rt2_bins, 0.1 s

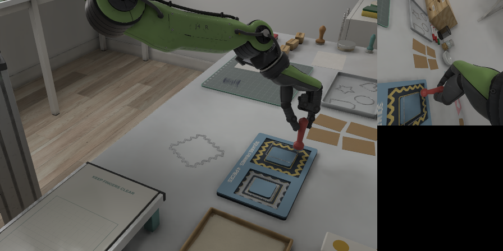R 460 -531 94, -10 -41 -91, 95 -30 3, 6, tips 16 31 124, 16 60 125, 6 45 62, -10 43 56. Camera -141 -999 549, 45 71 -54, 84 -54 0

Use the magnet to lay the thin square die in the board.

0 130 128 127 127 132 129 255 128 128 128 128 128 128 128 128 128 128 128 128
